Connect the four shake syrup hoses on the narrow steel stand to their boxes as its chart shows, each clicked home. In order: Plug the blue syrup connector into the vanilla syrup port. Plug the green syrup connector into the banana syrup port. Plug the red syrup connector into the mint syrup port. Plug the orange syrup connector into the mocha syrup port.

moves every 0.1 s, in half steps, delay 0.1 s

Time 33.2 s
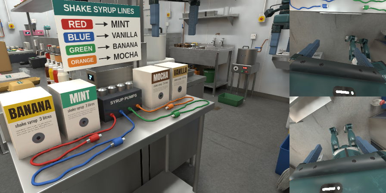C520 R628524431500600500587500550110e694482466 L521505383499600499587501550110e570475332

hold
B501502500
B502506501
B504513501
B506519502
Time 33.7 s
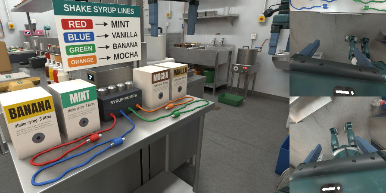C520 R627524431500600500587500550110e692482465 L520504382499600499587501550110e569475332

B508525502
B510529503
B511532503
B511534504
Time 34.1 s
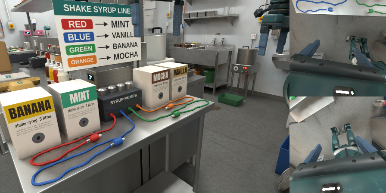C520 R615524428500600500586500551110e682482463 L508505379499600499586501551110e559475329

B511535504
B511535503
B511533503
B510530503
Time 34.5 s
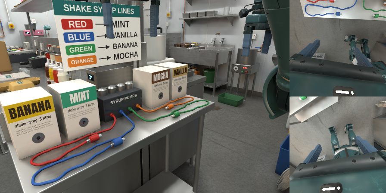C520 R599524424500600500586500552110e665482460 L493505374500600499586501552110e544475324

B508526503
B507522502
B505516501
B503509501
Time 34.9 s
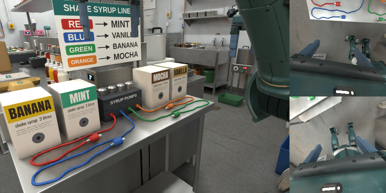C520 R587524421500600500585500552110e653482457 L481505370500600499585501552110e532475321

hold
hold
hold
hold
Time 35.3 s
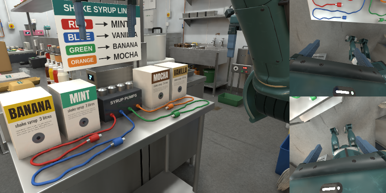C520 R586524421500600500585500552110e650482457 L480505369499600499585501552110e530475320

hold
hold
hold
R525500515 L494516487507506497460e484524472
R551500533 L489536477517514494460
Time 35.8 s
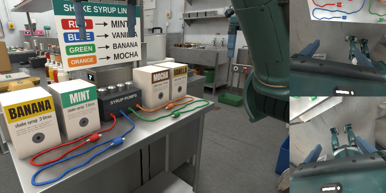C520 R586524421500600500585500552110e650482457 L480505369499600499585501552110e530475320

R575500546 L488554470527520492460
R588500553e592522534 L488562470532524493460
R592500558e598526529 L487568473535526494460
R592500558e600532523 L486572476537528498460
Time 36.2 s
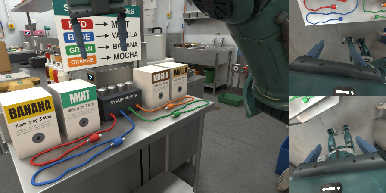C520 R600524430500600500585500552110e665486464 L478515364505598517591488539079e524488306

R595500559e599536517 L483576484536532501466e478608444
R595500559e596540512 L484580494534534501500e484594461
R595500559e594542502 L485582511534538501500e489576477
R593500560e598534486 L486586527535540503500e489558490
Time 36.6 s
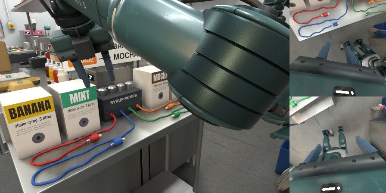C520 R620524442500600500585500552110e687494468 L475531361513591540597481512043e520510293

R593500560e596534478 L487590537533540504500e484546503
R591500556e589534473 L489592547530542503500e475540517
R580500551e573528472 L491596555525544506500
R564498540e557516471 L493602559520544510500
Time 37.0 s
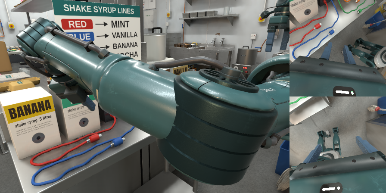C520 R640525455500600500585500552110e707502464 L472550369527579555596484476036e516522294

R535498523e533506480 L494602556511542515500
R512500507 L496598551503542516500
R501500502 L497588546495540518500
L497576539491536518500
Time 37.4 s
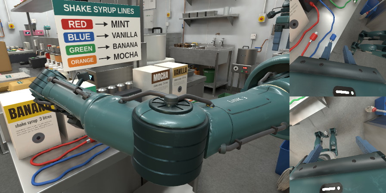C520 R649524460500600500585500552110e715504460 L471571382539576552583495445036e507532304

L498560532490532516500
L497544526492526515500
L498522514494514510500
hold
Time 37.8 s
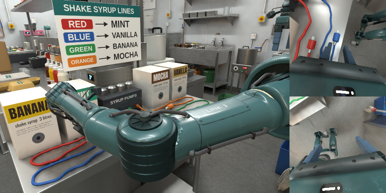C520 R649524460501600500585500552110e715504460 L470585389540584537568500427036e502541315

L500500500
hold
L502504504
L512522516
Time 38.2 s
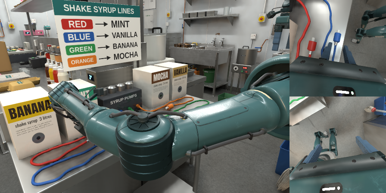C520 R649524460501600500585500552110e715504460 L470586390539585535567500426036e501542316

L523540529500502500500
L525546530
L522540523
L514524511
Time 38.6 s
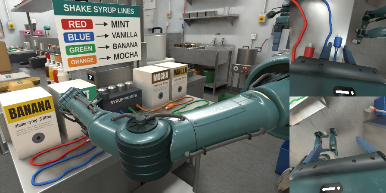C520 R649524460501600500585500552110e715504460 L474592395540585535566500425036e501544317

hold
hold
L500502500500500500463
hold
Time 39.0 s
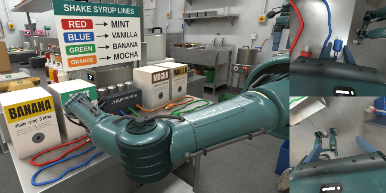C520 R649524460501600500585500552110e715504460 L476595396539585535566500425036e501545317

hold
hold
hold
hold
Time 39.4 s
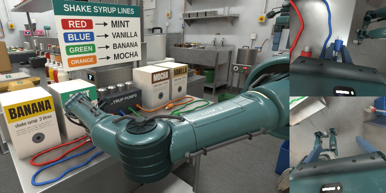C520 R649524460501600500585500552110e715504460 L476595396539585535566501425024e501545317

L500476500
L502448504498496501500
L509418514500488500500
L520406528500480500500
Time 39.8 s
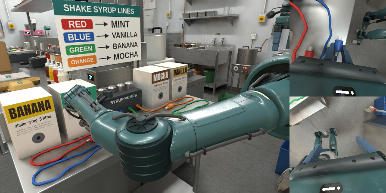C520 R649524460501600500585500552110e715504460 L476588397538585536568500427024e501544317

L535412550499472498500
L552430571499466498500
L567456583499464498500
L573476587500464500500e491506528
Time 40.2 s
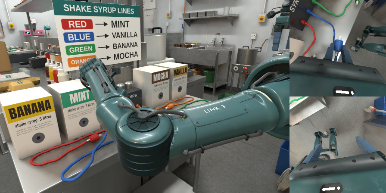C520 R649524460501600500585500552110e715504460 L485571408529585543583500444024e501541317

L574490591500466500500e489508541
L576496590499468498500
L576502590499468498500
L576504590500468500500
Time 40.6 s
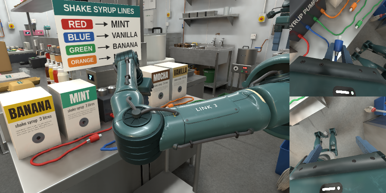C520 R649524460501600500585500552110e715504460 L501569427518585549594500466024e498544326

L576502590500468500500
L577502587500468500500
L575502588498468501500
L575502588498466501500
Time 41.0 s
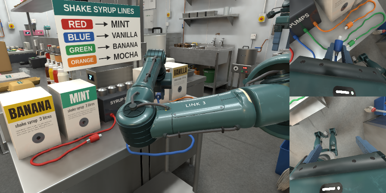C520 R649524460501600500585500552110e715504460 L517569446505585553599501489024e497548346

L575502588498466501500e525502617
L575502586500468500500e536498618
L575502586500468500500e547494617
L575504586500468500500
